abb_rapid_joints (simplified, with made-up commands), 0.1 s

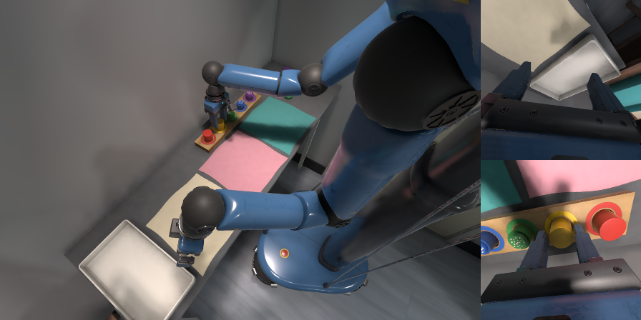R joints -25 30 65 0 -94 24, 562 4 63, 0 0 -100, 0 100 0, 45. L joints 47 -12 133 4 -103 -12, 311 444 158, 27 19 -95, -56 83 0, 94. Torso joints 713. Base. Camera 107 490 748, 33 -46 -83, -82 -58 -1
T_ROB_R: MoveAbsJ [-24.5,29.6,64.6,-0.1,-94.3,24.4], v10, fine, tool0;
T_ROB_R: g_MoveTo 44.6;
T_ROB_L: MoveAbsJ [47.5,-11.5,133.1,4.2,-103.0,-11.6], v10, fine, tool0;
T_ROB_L: g_MoveTo 94.0;
Set_torso [713.1];
Set_base [0.0,0.0,0.0];

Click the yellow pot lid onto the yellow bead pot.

T_ROB_R: MoveAbsJ [-24.5,29.5,64.6,-0.1,-94.2,24.4], v10, fine, tool0;
T_ROB_R: g_MoveTo 57.9;
Set_base [0.0,0.1,0.0];
